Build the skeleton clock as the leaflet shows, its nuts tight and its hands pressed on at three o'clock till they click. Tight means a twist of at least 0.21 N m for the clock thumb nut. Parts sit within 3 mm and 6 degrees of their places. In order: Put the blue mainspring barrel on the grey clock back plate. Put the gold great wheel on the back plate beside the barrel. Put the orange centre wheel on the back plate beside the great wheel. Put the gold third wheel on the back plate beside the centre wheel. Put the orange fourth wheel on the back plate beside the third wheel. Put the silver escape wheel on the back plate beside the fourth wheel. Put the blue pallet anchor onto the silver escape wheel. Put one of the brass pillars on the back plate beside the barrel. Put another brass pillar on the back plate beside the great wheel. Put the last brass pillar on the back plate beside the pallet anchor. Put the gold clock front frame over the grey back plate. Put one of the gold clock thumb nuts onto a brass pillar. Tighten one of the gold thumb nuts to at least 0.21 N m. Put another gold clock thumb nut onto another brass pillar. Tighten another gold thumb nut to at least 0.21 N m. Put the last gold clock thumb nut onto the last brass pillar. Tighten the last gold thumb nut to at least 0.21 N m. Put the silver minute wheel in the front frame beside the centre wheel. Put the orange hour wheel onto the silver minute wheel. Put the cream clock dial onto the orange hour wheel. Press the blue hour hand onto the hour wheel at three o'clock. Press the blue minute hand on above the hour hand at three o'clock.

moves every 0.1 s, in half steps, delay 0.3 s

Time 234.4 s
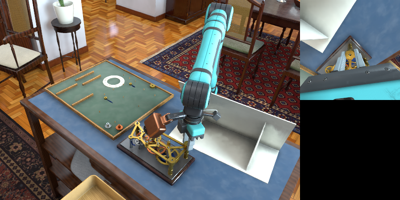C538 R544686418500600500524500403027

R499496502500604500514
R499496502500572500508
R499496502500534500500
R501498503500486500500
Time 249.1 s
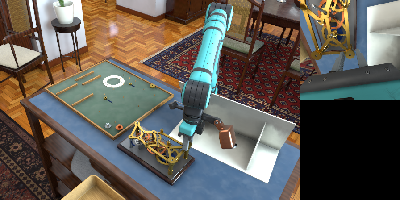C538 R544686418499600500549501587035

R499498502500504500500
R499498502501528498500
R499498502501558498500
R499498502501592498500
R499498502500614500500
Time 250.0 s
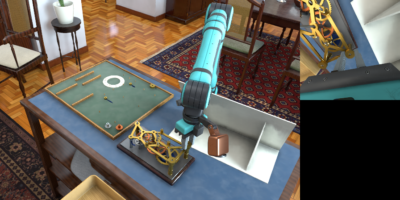C538 R544686418500600500583500555027

R499498502500572500500
hold
hold
hold
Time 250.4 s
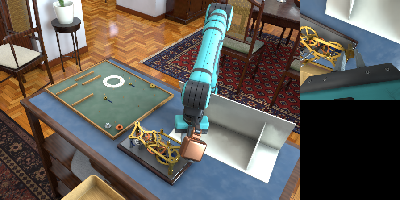C538 R544686418500600500600500494027

hold
hold
R499496502500514500500
R499496502500528500500
R499496502498542499500
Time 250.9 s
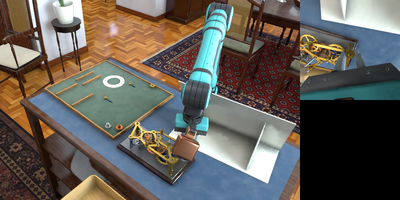C538 R544686418500600500598500482027

R499496502498546499500
R499496502498546499500
R499496502500546500500
R499496502500546500500
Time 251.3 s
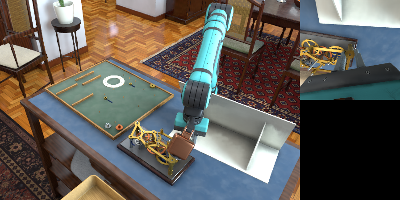C538 R544686418500600500595500468027

R499496502500548500500
R499496502498548499500
R499496502498548499500
R499496502498548499500
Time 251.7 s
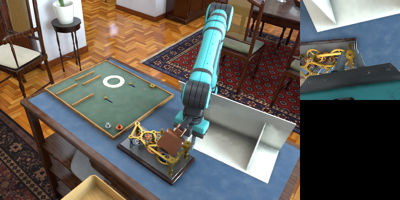C538 R544686418500600500582500443027

R499496502500548500500
R499496502500548500500
R499496502500546500500
R499496502498546499500
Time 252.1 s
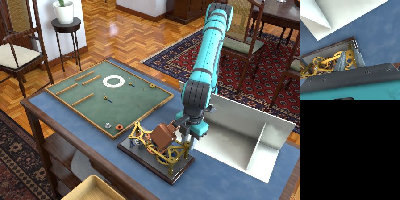C538 R544686418500600500567500425027

R499496502498546499500
R499496502498548499500
R499496502500548500500
R499496502500548500500
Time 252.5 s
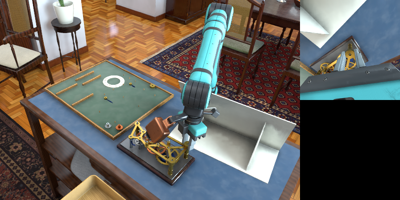C538 R544686418500600500543500410027

R499496502500548500500
R499496502498548499500
R499496502498548499500
R499496504498548499500
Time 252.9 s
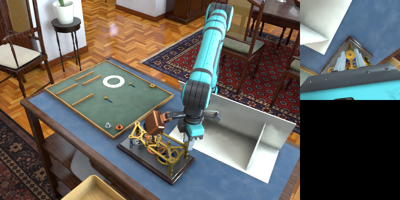C538 R544686418500600500521500402027

R499496504500548500500
R499496504500548500500
R499496502500548500500
R499496502500548500500
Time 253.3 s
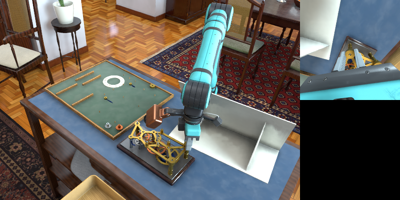C538 R544686418500600500495500400027

R499496502500546500500
R499496502500534500500
hold
hold
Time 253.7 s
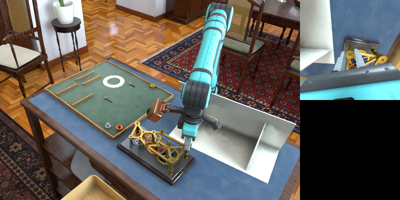C538 R544686418500600500470500405027

hold
hold
R499496502500502500514
R499496502500502500508
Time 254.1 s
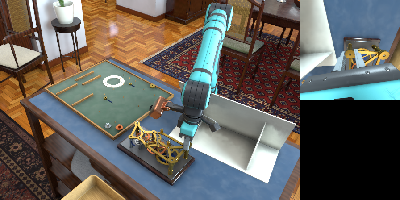C538 R544686418500600500459500409027

hold
hold
R501498504500496500500
R501498504498472499500
R501498504498442499500
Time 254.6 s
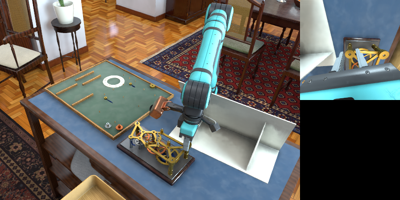C538 R544686418500600500459500409035

R499498502500408500500
R499498502500386500500
R499498502499372502500
R499496502500368500500
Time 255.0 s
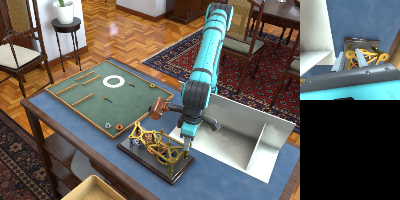C538 R544686418500600500474500403035

R499496502497366501500
R499496502500366500500
R499498502498366499500
R501496504500366500500
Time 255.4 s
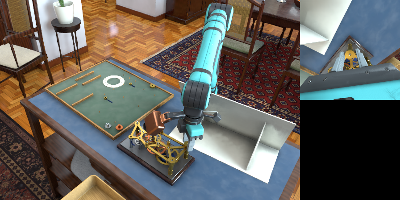C538 R544686418500600500541500409035

R499498504498366499500
R499496504500364500500
R499498502500364500500
R499496502500368500500
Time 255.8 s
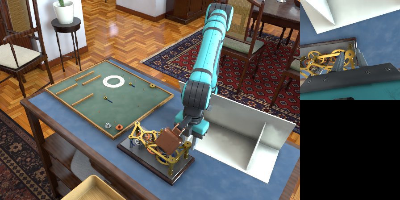C538 R544686418500600500587500451035

R501498503500378500500
R499496502500396500500
R499498502500428500500
hold
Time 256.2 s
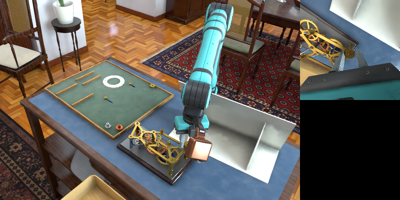C538 R544686418499600500598501522035

hold
R499496504501498498465
hold
hold
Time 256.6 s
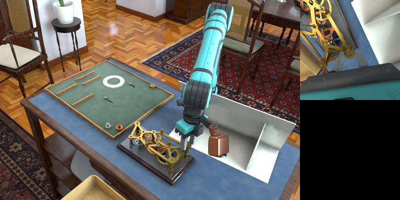C538 R544686418499600500577501564035

hold
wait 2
R499496502498514499500
R499496502498530499500
R499496502500542500500
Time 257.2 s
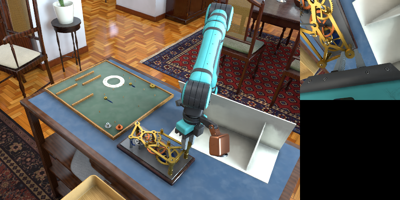C538 R544686418500600500576500565027

R499496502500546500500
R499496502500540500500
R499496502500530500500
R499496502500522500500
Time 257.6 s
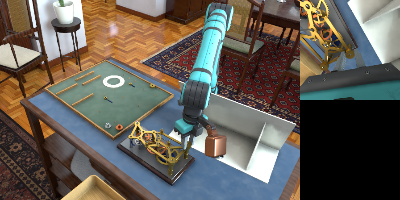C538 R544686418500600500586500551027

R499496502500518500500
R499496502498518499500
R499496502497520501500
R499496502497528501500
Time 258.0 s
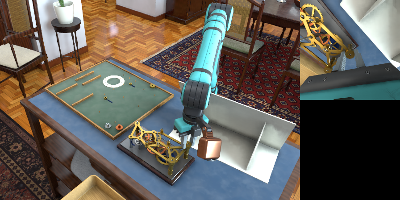C538 R544686418500600500592500539027

R499496502500534500500
R499496502500534500500
R499498502500496500500
hold
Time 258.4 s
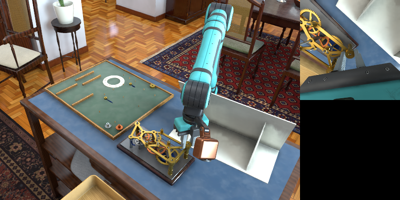C538 R544686418500600500596500529027

hold
hold
hold
R499498504500512500500
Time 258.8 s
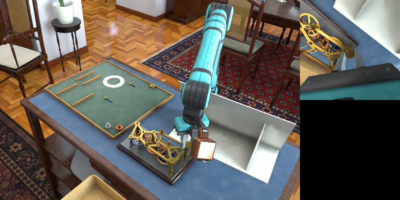C538 R544686418500600500596500526027

R499498504500528500500
R499498504500544500500
R499498502500550500500
R499498502500540500500
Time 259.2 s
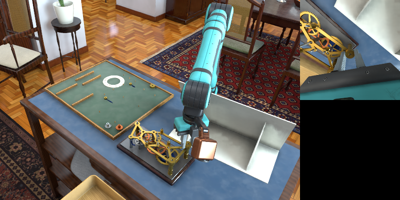C538 R544686418500600500597500524027

hold
hold
hold
hold
